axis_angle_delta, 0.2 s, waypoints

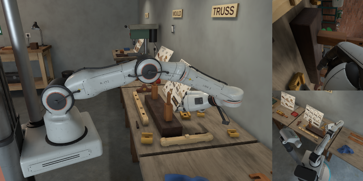R 723 33 90, 34 75 -57, -90 43 2, 51, tips 21 16 176, 22 116 178, 9 62 105, -14 57 94, -31 56 84. Base. Camera 56 -758 592, 37 86 -36, 91 -41 -2

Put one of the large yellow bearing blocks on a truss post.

position: 0.2 0.2 -0.7; rotation: -0.97 -0.24 -0.08 0.6; gripper: 5.1; thumb: 0.0 0.0 0.0; index: 0.0 -0.1 0.0; middle: 0.0 0.0 0.0; ring: 0.0 0.0 0.0; little: 0.1 0.0 0.0
base: 0.0 0.0 0.0
